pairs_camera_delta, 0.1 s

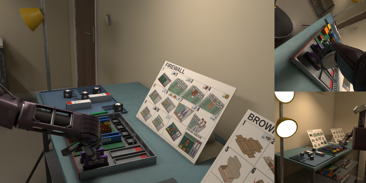R -140 221 874, 25 85 45, -40 -33 85, 3, tips 12 31 104, 20 47 106, 5 46 105, -9 36 47, -19 35 43. Base. Camera 554, 4 -94 -34

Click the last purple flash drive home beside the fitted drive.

position x=+2 y=+0 z=-1 rotation rx=-0.3 ry=-0.2 rz=+0.3 grip=-3 thumb thumb_x=+4 thumb_y=+28 thumb_z=-13 index index_x=-4 index_y=-16 index_z=-7 middle middle_x=-1 middle_y=-14 middle_z=-7 ring ring_x=+0 ring_y=+0 ring_z=+0 little little_x=+0 little_y=+0 little_z=+0 | base forward=+0 left=+0 turn_left=+0.0
